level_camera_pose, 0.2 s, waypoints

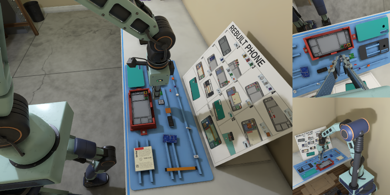R 22 511 433, -2 99 15, -11 -15 98, 9. Camera 578, -2 78 63, 100 3 0
R505628358498599515489485598009

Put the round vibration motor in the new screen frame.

R494629364497598521489479597008
